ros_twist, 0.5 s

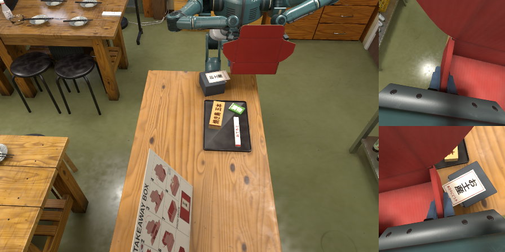R 492 -86 991, 49 -1 -87, -2 -100 0, 9. L 493 135 993, 50 -1 -87, -2 -100 0, 9. Base. Camera 1702 -302 1940, -64 0 -77, 0 100 0

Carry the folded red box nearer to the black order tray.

right_twist: {linear: {x: 0.000, y: 0.000, z: 0.000}, angular: {x: 0.00, y: 0.00, z: 0.00}}
right_gripper: {position: 0.006}
left_twist: {linear: {x: 0.000, y: 0.000, z: 0.000}, angular: {x: 0.00, y: 0.00, z: 0.00}}
left_gripper: {position: 0.006}
cmd_vel: {linear: {x: 0.013, y: 0.097}, angular: {z: -0.047}}
